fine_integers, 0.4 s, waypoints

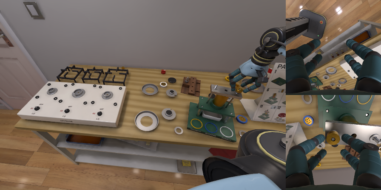R 285 -619 234, 6 -5 -100, 67 74 0, 32, tips 18 -24 131, 19 24 131, -19 23 131, -19 -23 131. L 303 239 370, 0 0 -100, 94 33 0, 49, tips 19 33 131, 19 -33 131, -19 -33 131, -19 33 131. Base. Head -29 46. Camera 122 -40 613, 61 -33 -72, -48 -88 0
28481,-61853,23397,11010,28599,-450,3151,1825,-2401,13097,1857,2370,13108,-1857,2334,13103,-1857,-2308,13124,30312,23945,37000,-18177,-25611,-8,4928,1850,3256,13142,1857,-3292,13114,-1857,-3278,13111,-1857,3281,13100,0,0,0,-4990,8001

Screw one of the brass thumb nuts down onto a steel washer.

28991,-60082,23397,-4414,30302,211,3068,1898,-2332,13119,1857,2329,13061,-1857,2376,13112,-1857,-2334,13132,30287,23930,37044,-18028,-25715,8,4981,1850,3273,13144,1857,-3257,13111,-1857,-3297,13111,-1857,3274,13128,20,25,-3,-4966,8001
